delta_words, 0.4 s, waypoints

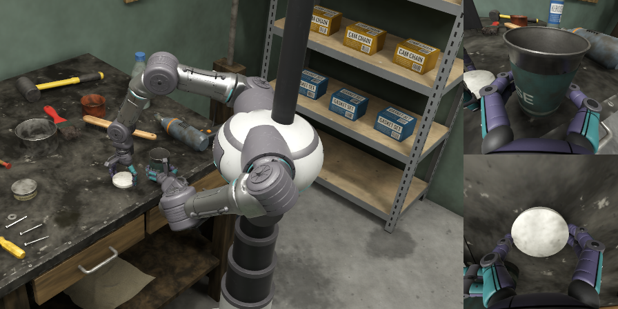R -233 979 1228, 0 100 0, -88 0 47, 62, tips 0 -38 97, 8 35 97, -8 35 97. L -133 955 1255, -38 21 90, 92 0 39, 50, tips 0 31 95, 8 -30 97, -8 -30 97. Camera 990, 5 58 82, 100 -8 0

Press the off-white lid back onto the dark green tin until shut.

R up 18 tipaway 0 close 15t500524497i500481498m500480498 L right 0 tipaway 0 close 14t500462485i500534489m500534489
